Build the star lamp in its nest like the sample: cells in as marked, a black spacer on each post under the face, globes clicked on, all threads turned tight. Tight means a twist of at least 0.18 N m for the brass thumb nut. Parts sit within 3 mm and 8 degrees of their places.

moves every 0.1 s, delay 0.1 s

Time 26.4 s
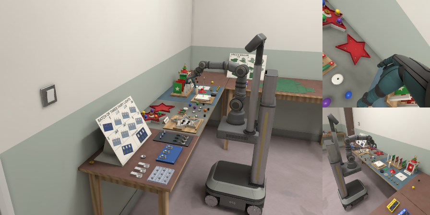C522 R561669799500600500406500535061t513489603i513589604m505537563e653625752

hold
hold
R499501500
hold
hold
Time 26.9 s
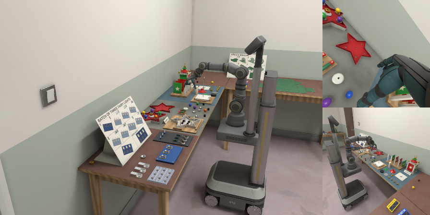C522 R561671799500600500406500535061t513489603i513589604m505537563e653627752

R496505495499495500500t500506501i500495501
R489512487498487500500t500511501i500489501
R484518481497478501500t500512501i500488501
R483519480496471501500t500513500i500487500
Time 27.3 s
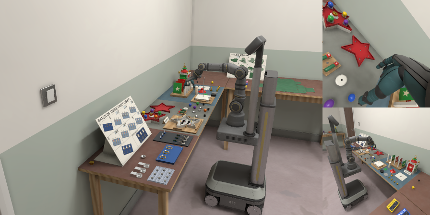C522 R558673796500600499403500525049t513497604i513581605m505537563e652627752

R484517481495467501500t500512500i500487500
R485516483495465500500t500512500i500488500
R485515484495465500500t500513500i500488500
R486515485495465499500t500511500i500495500
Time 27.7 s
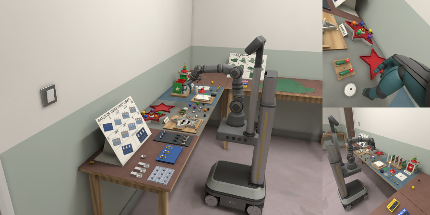C522 R553680788502600493402500483027t513511605i513566605m505537563e644628756

R486514484496465498500t500508500i500495500
R487515484496465498500t500502500i500496500
R487516484496465498500t500499500i500499500
R486517484496465497500t501513497i501486497m501500499
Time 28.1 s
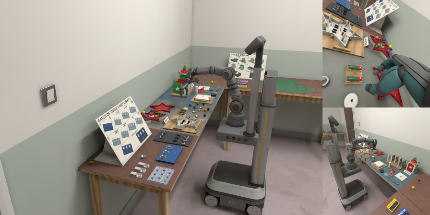C522 R548685782508599490420500441016t513520605i513559605m505537563e631631762

R486520484497465496500t500502500i499498500m501500500
R487525485497465496500t501513497i501487497m500500499
R491528489497472497500t499495501i499505501m500500501
R495528494498482498500
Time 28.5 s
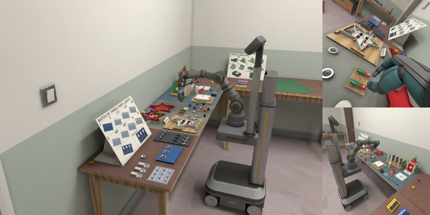C522 R543694776517598492455500411003t514528603i514550604m505537562e615640769

R498520497499492499500
R499510499
R500503500
hold
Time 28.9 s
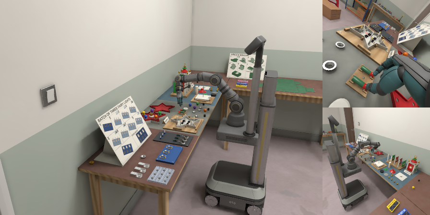C522 R542700775520598492465500406013t512521604i513557605m505537563e609645771

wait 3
R500499501
hold
hold
R500501501
R502511501
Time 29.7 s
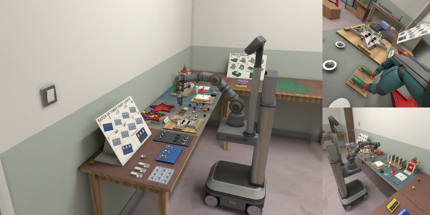C522 R542700775520598492464500407013t512521605i513557605m505537563e609645771

R503522502501500500500
R503527502
R501525502
R500516501
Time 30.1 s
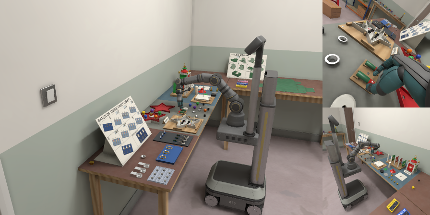C522 R543708776520598493464501407013t512521605i513557605m505537563e609646771

hold
hold
Rt500504500i500498500
Rt500506500i500496500
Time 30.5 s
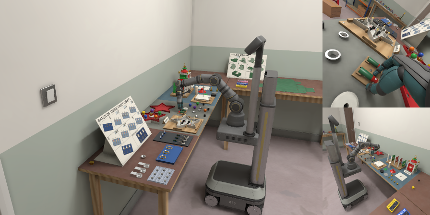C522 R543711776520598493464501407013t512521605i513557605m505537563e608647772

Ri500496500
Rt500505500i500496500
Rt500504500i500495500
Rt500504500i500495500
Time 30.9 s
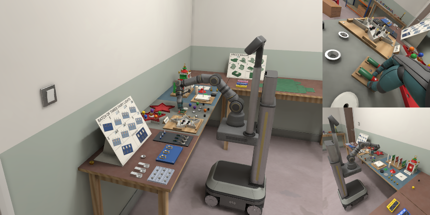C522 R543711776520598493464501407005t512527605i513553605m505537563e608646772

Rt500501500i500499500
Rt501507497i501492497m500500499
Rt502514494i503485494m500500497
Rt501511496i502489496
Rt500508498i501492498m500500497
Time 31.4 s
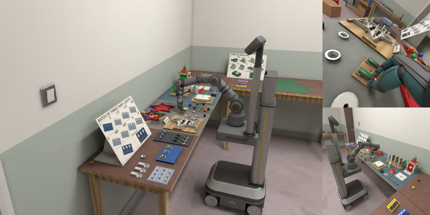C522 R543711776520598493464501407002t513529604i513551605m506537562e608646772

Rm500500497
Ri501492497
Rt501508498m500500497
hold
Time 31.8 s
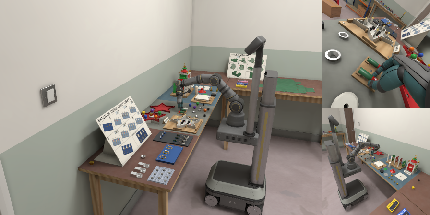C522 R543711776520598493464501407002t513529604i513551605m506537558e608646772

hold
R500486499500500501500m500500498
R500471496
R501459482501500503500
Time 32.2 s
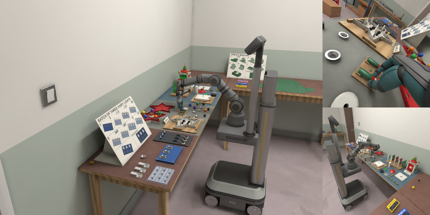C522 R543710776519598493464501407003t513529604i513551605m506537556e609646771

R502457466502499504500m500500498
R502465447502499506500
R503476437502500507500
R503484430502500507500
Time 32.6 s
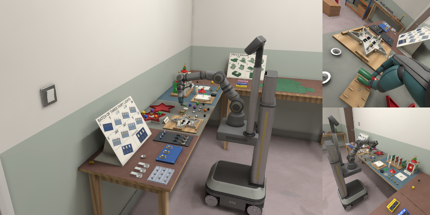C522 R543695764514599496465501406003t513529604i513551605m506537554e616639765

R503488430503500507500
R502492431502499507500
R502496434502500506500t501509497i502491498m500501499
R502500442501500505500t501511496i502489497
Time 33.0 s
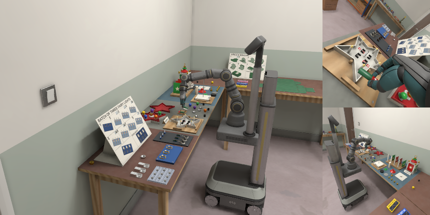C522 R544690738505600499465501406003t513529604i513551605m506537553e625633756

R502504452501500504500t501513495i502487496
R501511468t501511496i501489496
R501515483t501508497i501492497
R500512494t501508498
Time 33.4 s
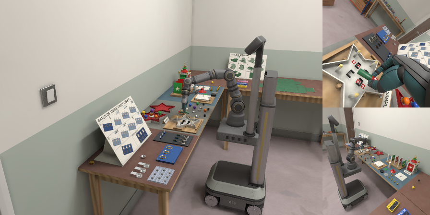C522 R545692719500600501465501406003t513529604i513551605m506538552e628631752

hold
hold
R500500501
hold
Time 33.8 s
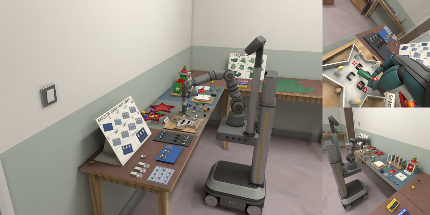C522 R545695717500600501465500406003t513529604i513551605m506538552e627632752

R500504500
R501510500499498500500
R501517500499497499500
R501520500
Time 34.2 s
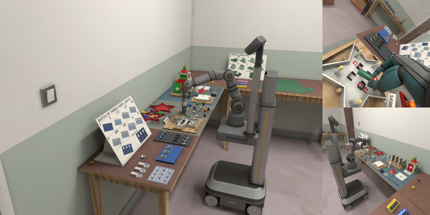C522 R545697717500600500466500406003t513529604i513551605m506538552e627632752

R501519500500499500500
R501516500
R502511500
R503505499
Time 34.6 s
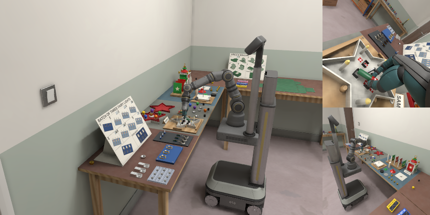C522 R546704716500600500468500405003t513529604i513551605m506538552e625633752

R504504499
R503507500
R502509500t501504499i501496499
R502507500t501500500i501500500
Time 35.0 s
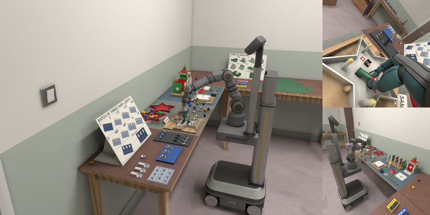C522 R546706716500600500468500405003t513529604i513551605m506538552e625633752

Rt500499500i500501500
Rt500498500i500502500
Rt500498500i500502500
Rt500498500
Rt500498500
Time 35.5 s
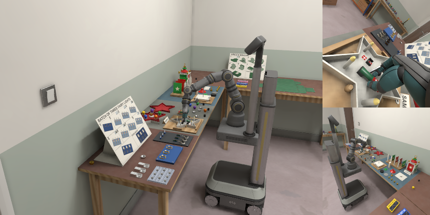C522 R546708716500600500468500405007t513526605i513554605m506538552e624633752

Rt500498500i500501500
R501497500i501501500
R501492500
R500489500t500505500i500497501m499499510
R497489502
R496492503t500505500i500495500
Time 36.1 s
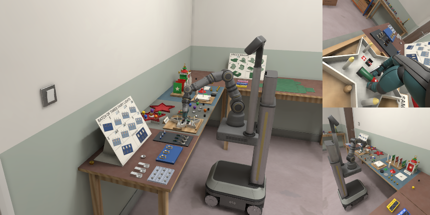C522 R546706716500600500468500405008t512525605i513555605m506537554e625633752

Rt500505500i501492500m500500503
Rt500505500i501493500
Rt500505500i501493500
Rt500505500i501494499
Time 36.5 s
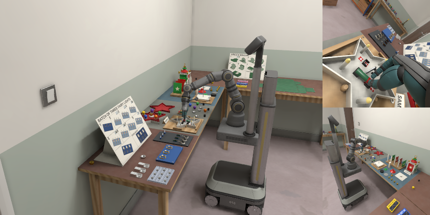C522 R545704717500600500468500405000t513532605i513548606m505537562e624633752

R499500501t501504499i501493498
R498502501t501511496i502487495m500500498
R497504501t501512495i502487495m500500497
R499505501t501505498i501495498
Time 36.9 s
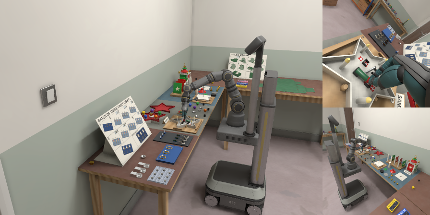C522 R545704717500600500468500405000t513535605i514543605m505537562e624633752

R500505500t501504499m500500497
R502506500t501507497i501492497
R502507500m500500498
hold
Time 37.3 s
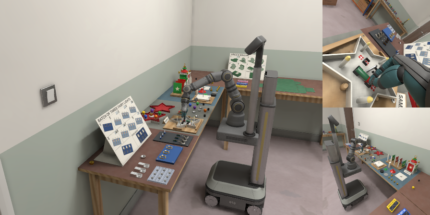C522 R545706717500600500468500405000t512534605i514543605m505537558e623633753

Rt501508498
hold
Rm500500501
hold
R501501501
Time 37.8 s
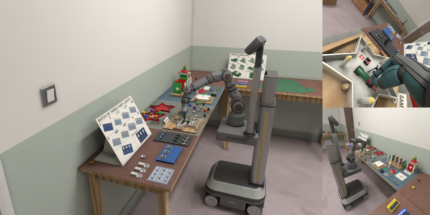C522 R545707716500600500468500405000t512535605i514543605m505537558e623633753

R501496501
R501485501t502506498i501494498
R501472502t501498499i500502500m500500502
R499465513499500498500t501489500i499511500m500500503
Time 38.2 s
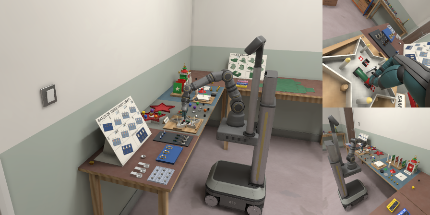C522 R545703717500600500468500405000t512535605i514543605m505537558e624633753

R496465531498500496500t501487500i499514500m500500504
R492475550498501493500
R491491563497501491500
R491505568497501491500t500497500
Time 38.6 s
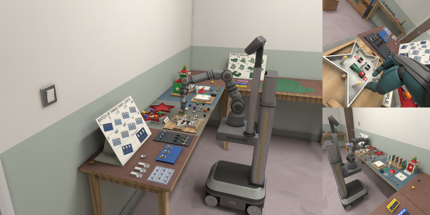C522 R544692729506600498467500405011t513523604i513556605m505537562e624633755

R491512569497501491500e471519520
R492514563497501492500e472521520
R493515554498500494500
R495513543499500496500
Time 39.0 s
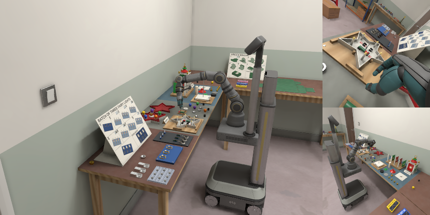C522 R540696754517598494466500406013t513521604i513557606m505537563e614639762

R496511532
R497508521
hold
R500501503
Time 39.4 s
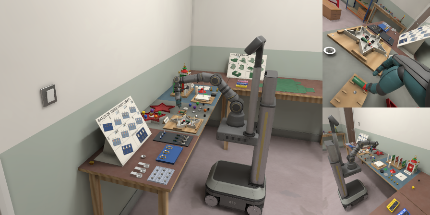C522 R539700765520598493466500406013t513521604i513557606m505537563e609645767

hold
hold
R500511500500501500500
R501523500499502500500
R501529500
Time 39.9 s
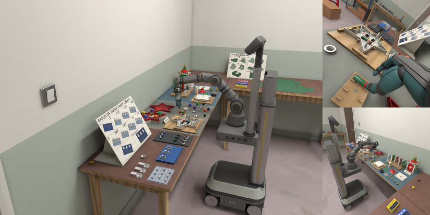C522 R539703765519598493466500406013t513521604i513557606m505537563e609645768

R501526501500501500500
R500516501
R500507501
hold
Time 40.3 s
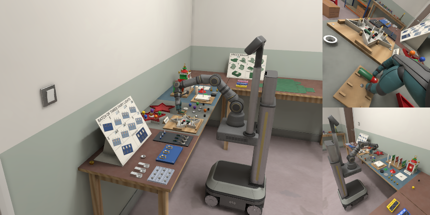C522 R539711765520598492464500407013t513521604i513557606m505537563e608646769

Rt500504500i500497500
Rt500506500i500494500
hold
Rt500505500i500494500
Rt500504500i500499500
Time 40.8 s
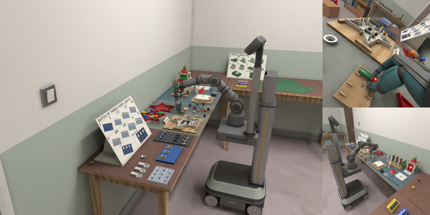C522 R539711765519598493464500407007t513526605i513553606m505537563e607646769

Rt500501500i500498499
Rt500507498i501490497m500500499
Rt501514495i503483494m500500497
Rt501517494i503482493
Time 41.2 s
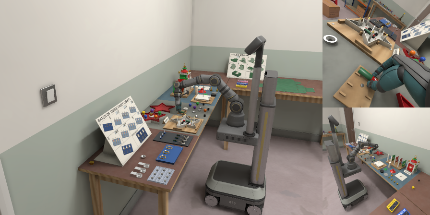C522 R539711765519598493464500407004t513527605i513551605m505537563e608646769

Rt501510496i502489496m500500497
Rt500507497i501491497m500500497
hold
Rm500500497
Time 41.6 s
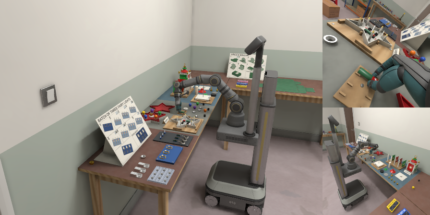C522 R539711765519598493464500407003t513528604i513550605m505537559e607646769

hold
R500496501500506500500
R500488501500515501500i501492497m500500498
R501483501501525502500
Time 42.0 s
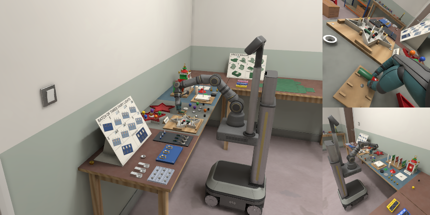C522 R539711765519598492463500407003t513527604i513550605m505537556e608646768

R502482501501532502500
R502485501502535502500t501509498m500500498
R502487502502536502500t501511497i502490497
R502487501502536502500t501513496i502488496m500501498
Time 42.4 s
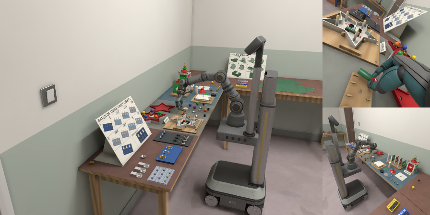C522 R539705765513598487431500428003t513527604i513550605m505537554e619637764

R503488502502537502500t501515495i502486495
R503488501503537501500t502516494i503484493
R503489502503537501500t502518493i503482492
R502489502503536500500t502519493i503481492
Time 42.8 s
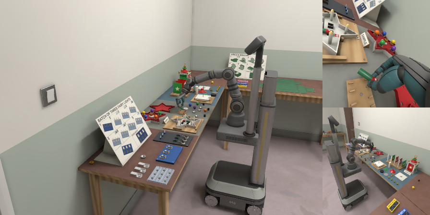C522 R540701766505599486405500468003t513528604i513550605m505538553e632630758

R503490502503536500500
R503490502503537499500t502513496i501487496
R503490501503537499500t503507498i495492497
R502490502502537499500t506509497i495490496
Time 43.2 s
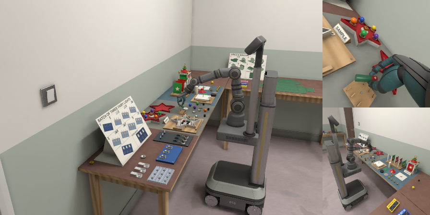C522 R541697766499599490401501515001t510529604i520548605m505538553e641628754

R502490503503537499500t507511496i500487495
R503489504503538499500t504511497i501490497
R503489504503538499500t502513496i502489496
R503489505502538499500t500514495i502486495
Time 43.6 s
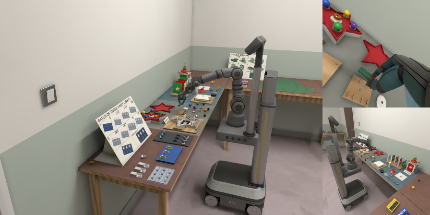C522 R542693767497600494419501559003t516528604i513550605m505538552e643628752

R504489505502537498500t500516494i503484493
R505489505502537497500t500517493i503482492
R506489505501537497500t500518493i503481492
R506488506501533498500
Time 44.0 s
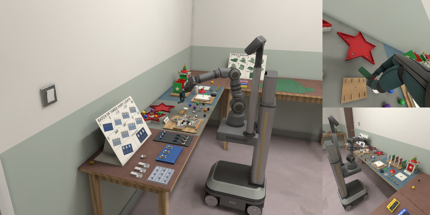C522 R544689769497600498456500590003t515529604i513550605m505538552e636629752

R508486507501525498500
R507487506500516498500t504515494i493484492
Rt508507498i490491496
R501498502t510504499i491493497
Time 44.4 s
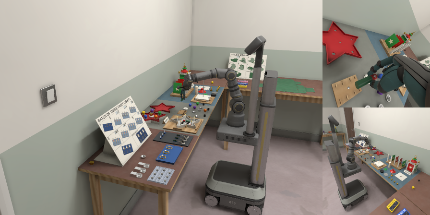C522 R546684771500600500490500600000t508532602i524546605m505538552e630631751

Ri495492497
Ri499493497
Rt501510497
hold
